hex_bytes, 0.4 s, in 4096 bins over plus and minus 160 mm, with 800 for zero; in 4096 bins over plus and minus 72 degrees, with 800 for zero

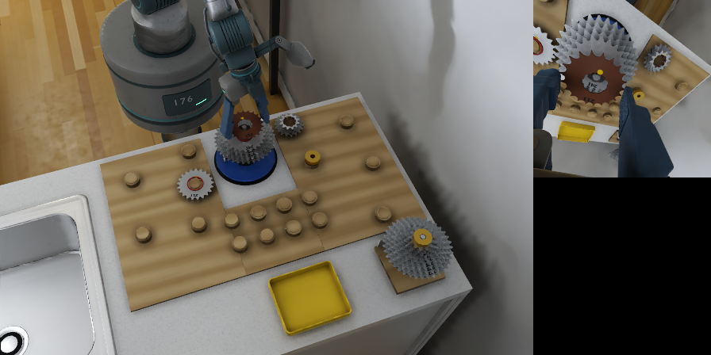R -7 1002 824, 25 96 -10, 85 -17 50, 84. Base. Camera 1160, 0 84 55, 100 0 0

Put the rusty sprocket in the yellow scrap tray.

45576B8DC8127E984E209800800800
